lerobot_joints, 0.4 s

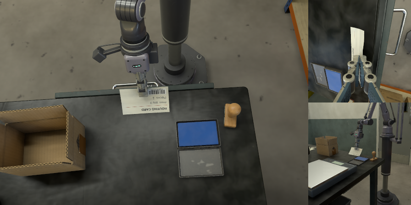R joints -27 27 153 7 71 -109, 385 224 59, 24 24 -94, -67 -66 -34, 0. Camera 547 470 751, -21 -27 -94, -67 74 -6
{"j1.pos": -26.8, "j2.pos": 26.6, "j3.pos": 153.5, "j4.pos": 6.7, "j5.pos": 71.2, "j6.pos": -109.1, "grip.pos": 0}

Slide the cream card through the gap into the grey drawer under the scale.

{"j1.pos": -27.7, "j2.pos": 23.2, "j3.pos": 145.4, "j4.pos": 6.4, "j5.pos": 71.0, "j6.pos": -108.2, "grip.pos": 0}
